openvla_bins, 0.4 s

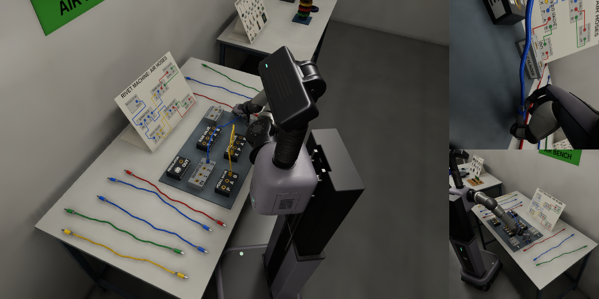R 82 -171 1611, 17 34 93, -86 -41 30, 8, tips 14 25 90, 15 53 92, 5 36 62, -8 34 55. Base. Camera 1118, 4 -65 -76

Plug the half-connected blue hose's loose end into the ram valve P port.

128 128 128 128 128 128 8 128 129 128 128 125 128 128 128 128 128 128 128 128 128 128
